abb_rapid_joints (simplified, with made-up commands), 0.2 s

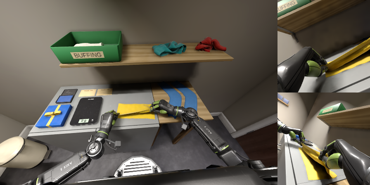R joints 0 38 -16 101 -58 46 104, 409 -118 851, 20 74 -64, 43 52 74, 0, tips 15 56 118, 25 50 123, 3 53 124, -13 50 121, -27 52 109. L joints -3 43 -51 122 -63 -43 104, 406 111 831, 68 -31 -67, -70 -1 -71, 0, tips 15 -44 124, 22 -52 126, 2 -47 124, -13 -47 122, -28 -49 109. Torso joints 413. Base. Camera 99 -7 1380, 67 -5 -74, -8 -100 0
T_ROB_R: MoveAbsJ [-0.1,37.7,-16.1,100.9,-58.0,46.1,104.4], v10, fine, tool0;
T_ROB_R: g_MoveTo 0.0;
T_ROB_R: Set_thumb [15.5,55.6,118.4];
T_ROB_R: Set_index [24.8,49.9,123.2];
T_ROB_R: Set_middle [3.4,53.5,124.1];
T_ROB_R: Set_ring [-12.6,50.2,121.2];
T_ROB_R: Set_little [-27.4,51.8,108.8];
T_ROB_L: MoveAbsJ [-2.5,43.3,-50.9,121.8,-63.3,-43.4,104.4], v10, fine, tool0;
T_ROB_L: g_MoveTo 0.0;
T_ROB_L: Set_thumb [14.6,-44.0,124.0];
T_ROB_L: Set_index [22.0,-51.6,126.1];
T_ROB_L: Set_middle [2.3,-47.0,124.4];
T_ROB_L: Set_ring [-12.5,-46.6,121.7];
T_ROB_L: Set_little [-27.9,-49.0,108.7];
Set_torso [413.1];
Set_base [0.0,0.0,0.0];

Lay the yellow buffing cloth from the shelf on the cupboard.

T_ROB_R: MoveAbsJ [-1.0,37.4,-15.8,100.6,-57.6,46.5,103.1], v40, fine, tool0;
T_ROB_R: Set_thumb [18.9,71.7,108.1];
T_ROB_R: Set_index [20.1,38.1,117.6];
T_ROB_R: Set_middle [5.0,46.4,120.2];
T_ROB_R: Set_ring [-12.6,50.1,121.2];
T_ROB_L: MoveAbsJ [-2.4,43.3,-50.9,122.0,-63.0,-43.5,104.1], v10, fine, tool0;
T_ROB_L: Set_thumb [19.5,-78.0,105.0];
T_ROB_L: Set_index [18.7,-28.3,114.2];
T_ROB_L: Set_middle [4.6,-39.5,120.3];
T_ROB_L: Set_little [-27.5,-49.9,108.7];
Set_base [0.0,0.1,0.0];
